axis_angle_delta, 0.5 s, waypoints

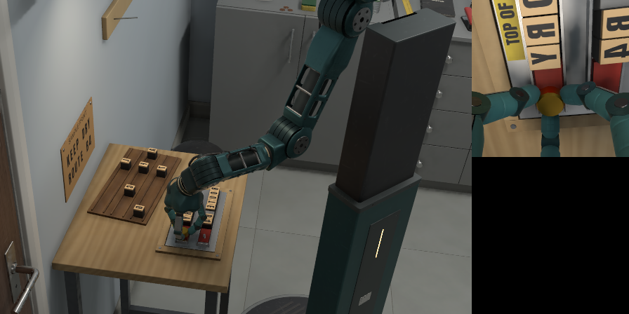R 144 408 36, -1 0 -100, -98 -18 1, 22, tips 0 -20 151, 17 10 151, -15 9 151. Base. Camera -946 1174 1239, 62 -53 -58, -61 -79 7

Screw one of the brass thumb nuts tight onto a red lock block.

position: 0.0 0.0 0.1; rotation: 0.00 -0.02 -1.00 18.8; gripper: 2.4; thumb: 0.0 -0.2 0.0; index: 0.2 0.1 0.0; middle: -0.1 0.1 0.0
base: 0.0 0.0 0.0
